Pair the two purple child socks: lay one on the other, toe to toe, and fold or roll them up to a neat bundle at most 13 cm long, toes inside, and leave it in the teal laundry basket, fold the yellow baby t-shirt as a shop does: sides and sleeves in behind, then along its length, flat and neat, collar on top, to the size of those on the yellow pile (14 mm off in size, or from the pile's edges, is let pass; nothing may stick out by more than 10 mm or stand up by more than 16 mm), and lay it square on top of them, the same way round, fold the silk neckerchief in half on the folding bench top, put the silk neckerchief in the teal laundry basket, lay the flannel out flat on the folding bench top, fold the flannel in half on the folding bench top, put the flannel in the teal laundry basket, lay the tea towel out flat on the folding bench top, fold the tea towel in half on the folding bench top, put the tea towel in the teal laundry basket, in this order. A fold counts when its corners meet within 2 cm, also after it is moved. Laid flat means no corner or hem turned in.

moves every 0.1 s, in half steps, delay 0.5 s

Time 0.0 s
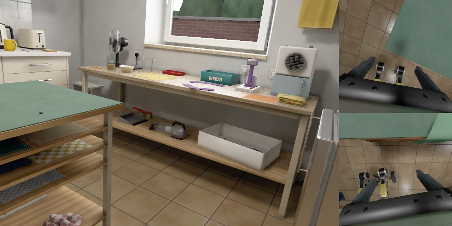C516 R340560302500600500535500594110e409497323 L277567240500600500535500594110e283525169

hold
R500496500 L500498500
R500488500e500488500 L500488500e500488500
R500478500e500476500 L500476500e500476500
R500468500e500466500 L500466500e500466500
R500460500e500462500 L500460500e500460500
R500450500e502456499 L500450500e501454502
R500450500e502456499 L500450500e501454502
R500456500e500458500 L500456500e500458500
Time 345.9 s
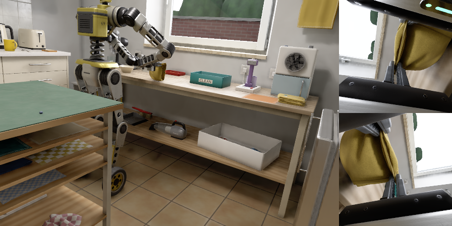C516 R488550770562508578506400506007e499517678 L464550785561509579495600493008e385507782

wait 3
R501496502495500504500e507488505 L500496503495500504500
R501492502488500508500 L500494503489500509500
R503488503483500511500 L503490503483500511500
R501488502482500516500 L501488502480500514500
R503486503479500518500 L503484503479500518500
R503486503476500518500 L501484504477500519500
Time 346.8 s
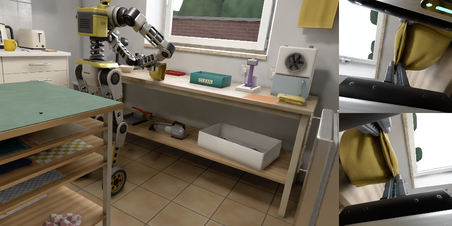C516 R488550770562509578506400507007e500516679 L464550785561509579494600493008e384506783

R503484503476500518500 L501484502474500519500
R501484502476500518500 L501486502474500519500
R501486502476500518500 L503486503476500518500e497468515
R501486502477500519500 L501486504477500517500
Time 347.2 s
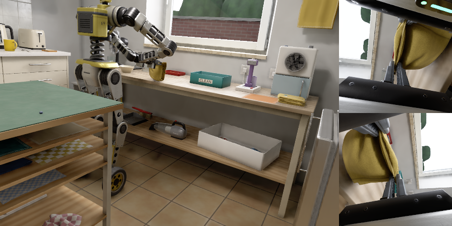C516 R488547770560525576516403519007e503512678 L465547785560525576485597480008e382502787

R503486503476500521500 L500484503477500519500
R503484503473500520500 L501484502476500521500
R501484502473500520500 L503486503473500520500
R501486502473500520500e508468522 L503486503473500520500
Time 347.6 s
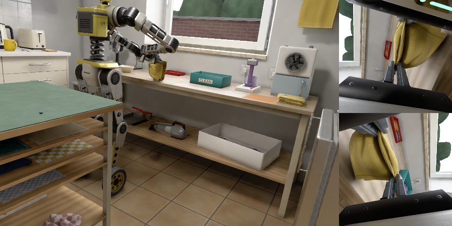C516 R489544771555546570528411536007e506507680 L465544786554547570471588463008e381496790

R501486502473502520500 L500484503473500520500
R500486503473502520500 L501484502474500519500
R498486501477500519500 L501488502477500517500
R500490500482500516500 L500490500482500516500
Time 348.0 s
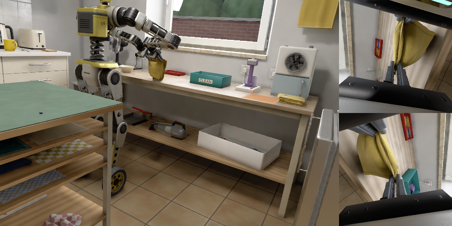C516 R489541772546566559540425552007e508501683 L465541786546566560459575449008e380490792

R502494499486500512500 L500492500486500512500
R501494502491500508500 L500494500491500508500
hold
R500500500498500501500
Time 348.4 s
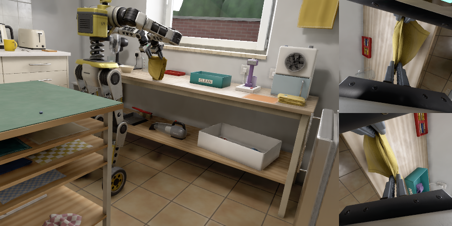C516 R489537772536582545551443564007e509496688 L466537787536582545449557435008e381486793

hold
hold
hold
hold
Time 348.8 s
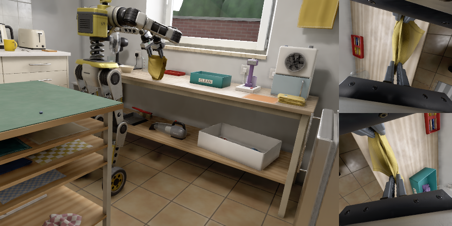C516 R489536772529588537555453569007e509494689 L466536787529588537445547431008e382485792

hold
hold
hold
hold
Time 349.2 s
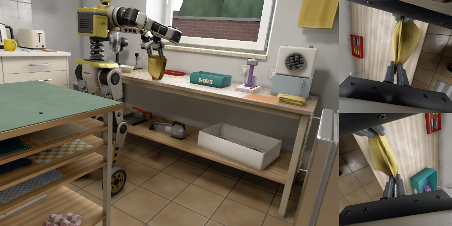C516 R489536772529588537555453569007e509494689 L466536787529588537445547431008e382485792

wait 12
B502500500
B509500499
B522500497
B537500495
B549500493
B557499492
B559499492
R500500500 B558500492
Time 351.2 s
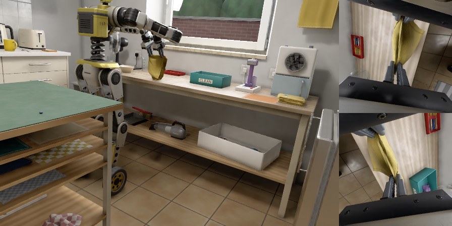C516 R493535776529588537555453569007e511494692 L469535791530588537445547431008e385485796

B552500493
B543500494
B530500496
B515500498
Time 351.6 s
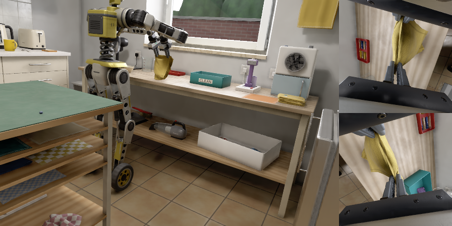C516 R507536792530588536557453568007e524494709 L483536808530588536444547432008e400485815

hold
hold
hold
hold
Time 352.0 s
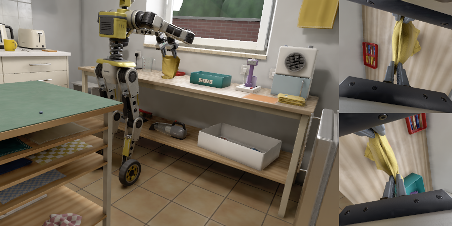C516 R519536807530588536558453567007e535494723 L496536822530588536442547433008e413485831

hold
hold
hold
hold
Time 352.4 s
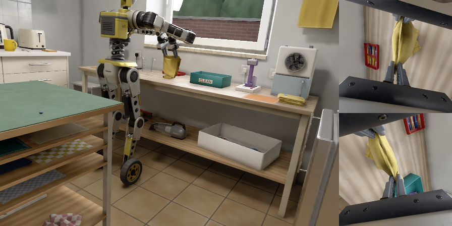C516 R519536807530588536558453567007e535494723 L496536822531588536442547433008e414485832

hold
hold
hold
R500498500 L500498500
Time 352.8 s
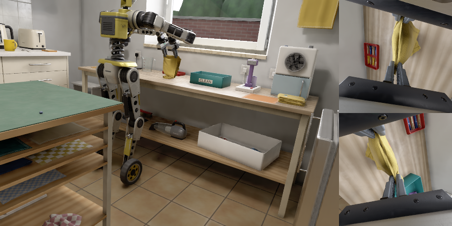C516 R519536807530588536558453567007e535494723 L497536822531588536442547433008e414485832

Re501506502 Le501504502
Re503512503 Le501510502
Re503516503 Le500514503
Re504518505 Le501516502
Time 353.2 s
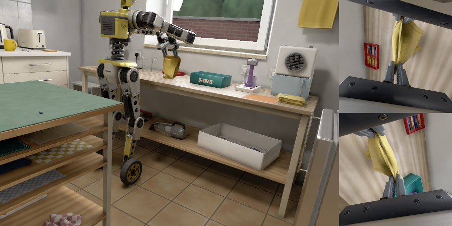C516 R519536807530588536558453567007e535494723 L497536823531588536442547433008e414485832

Re502522506 Le501518502
Re502522506 Le501518502
Re502520506 Le501518502
Re502522506 Le501518502
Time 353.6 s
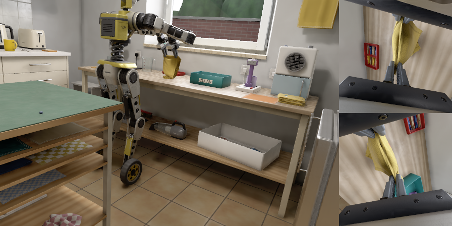C516 R519536807530588536558453567007e536496724 L497536822531588536442547433008e414487832

Re501520507 Le503518500
R500500500e502518506 Le503516500
Re503514503 L500500500
R500502500 L500502500
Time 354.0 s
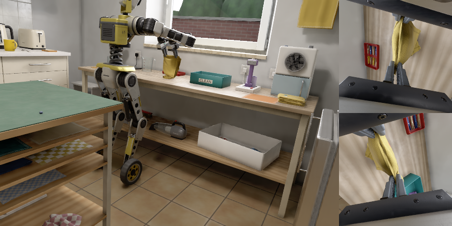C516 R519536807530588536558453567007e536501725 L497536823531588536442547433008e414491833

Re500504503 Le500504500
hold
hold
hold
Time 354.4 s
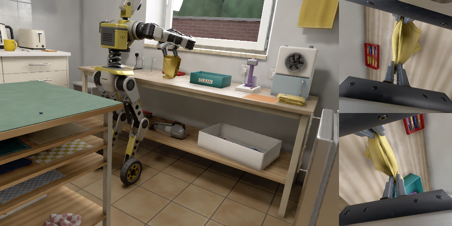C516 R519536807530588536558453567007e537505726 L497536822531588536442547433008e414494833

hold
hold
hold
hold
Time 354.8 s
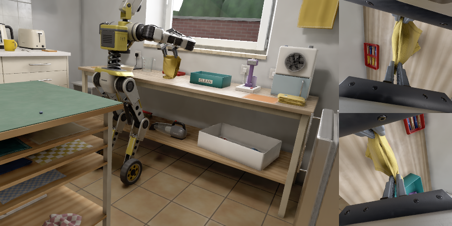C516 R519536807530588536558453567007e537506726 L497536822531588536442547433008e414495833

hold
hold
hold
R498500501500498500500 L498500501500498500500
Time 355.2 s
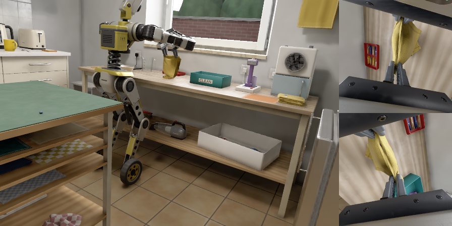C516 R519536807530588536558453567007e537506726 L497536822531588536442547433008e414495833

R489500512498492501500 L484500506498492501500
R477500525497482503500 L467498510497482503500
R466498537495474504500 L454498513497474503500
R460498542495468504500 L446498514495468504500
R456498548497464503500 L442500515495464504500
R455498549496464501500 L442500515497464503500
R455498546496464501500 L446500514496464501500e478488511
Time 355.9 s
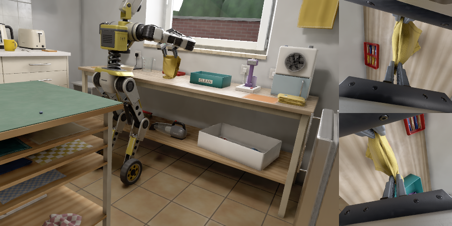C516 R518536809528589537555454569007e536506729 L494536823529589536445546431008e413495834

R455498543497464500500 L448500513496462501500e476476512
R457500542497464500500e488494520 L452498509496462501500e478470508
R457498542497464500500e479492537 L455498506496464501500e479470510
R456500540496464501500 L458500507496464501500e485472504
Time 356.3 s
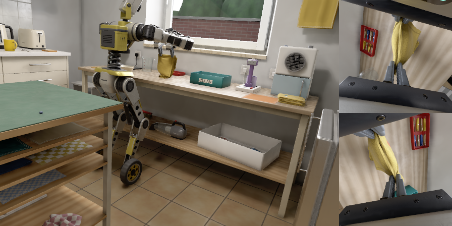C516 R509536818517590539537457582007e533505737 L483535826518590540463543418008e408495836

R457500539496464501500 L460500505496464501500e487474503
R459500535497462500500 L462500501496464501500e484470503
R459500535497462500500 L463502500496464501500e486472502
R459498535497464500500 L469500500496464501500e487470500
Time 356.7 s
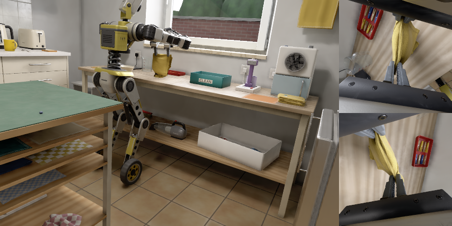C516 R500535828506591540514459590007e528504745 L472535829506591540487540410008e403489838

R460498534496464498500 L472500501494464500500e487474500
R461500531495464497500 L476500502495464497500e484486503
R459502529495464497500 L479500502495464497500e485498504
R461502528496464495500 L480500501495464497500e488492502
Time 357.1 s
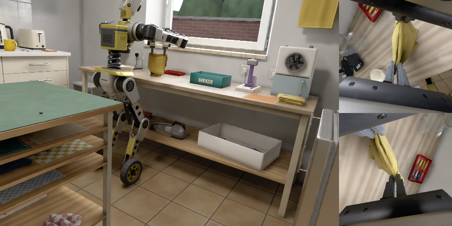C516 R490535836495593537489463592007e522503753 L463535830496593537511538408008e400483839

R461500528496464495500 L483502501495464497500e487484500
R461500528496464495500 L486502502495464497500e486488502
R462502527495464494500 L486502502495464497500
R464502525495464497500 L488502502495466497500
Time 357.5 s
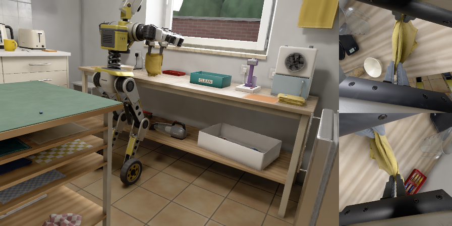C516 R480535844486594530461467586006e514500762 L457535830487594531539533414008e397480839

R465502524496466498500 L488502502495468497500
R474500519499474498500 L491500502497474497500
R483500511499482498500 L493500501499482498500
R494500505
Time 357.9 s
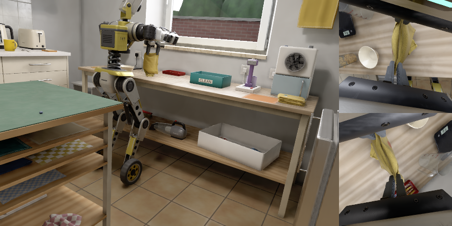C516 R472536850482596522438472574006e502497770 L453536830482596522562529427008e395478839

hold
hold
hold
R500500500
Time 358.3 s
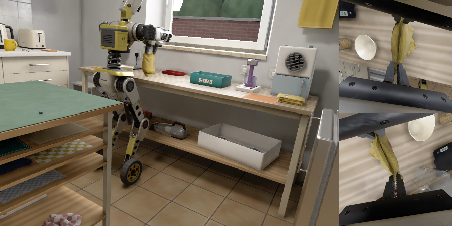C516 R466536854479597516425474561006e491494775 L451536831480597516575526440008e393479840

L500502497
hold
hold
hold
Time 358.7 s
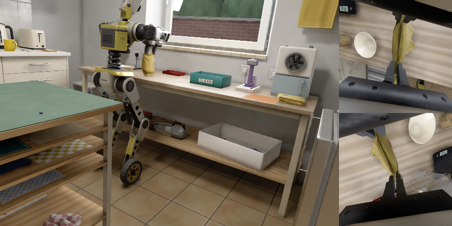C516 R466536854479597516424474560006e490494775 L451536831480597516576526440008e393479840

hold
hold
hold
hold
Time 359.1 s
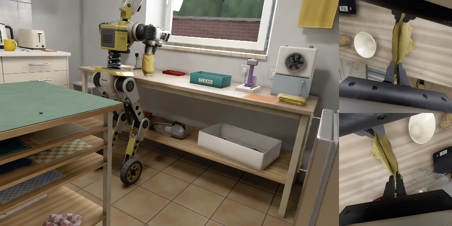C516 R466536854479597516424474560006e490494775 L451536830480597516576526440008e393479840

hold
hold
hold
hold
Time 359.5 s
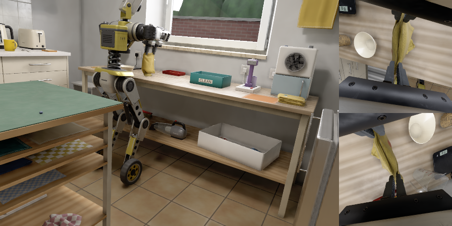C516 R466536854479597516424474560006e490494775 L451536830480597516576526440008e393479840

hold
hold
R488484508505498506500 L488484508504498507500
R475466516512498514500 L475466516510498515500e501462492
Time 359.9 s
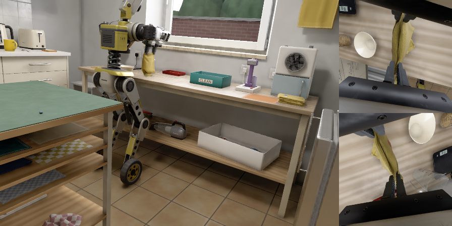C516 R466536854479597516424474560006e490494775 L451536830480597516576526440008e393479840

R467454520516500518500 L467454520516500518500e500436484
R466452521516500518500 L464452520516500518500e500428479
R470460520513500515500 L467460517513500518500e498436479
R475472516510500512500 L475470514509500513500e500454482
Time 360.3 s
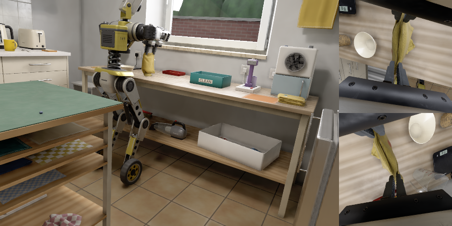C516 R465535855478596517425472559006e490494775 L450535831478596517576528441008e393479840

R485484510 L487484509e498472488
R493496504503500503500 L494494505e498482491
R497500503 L497500503e499484493
R500502500 L500502500e502488493
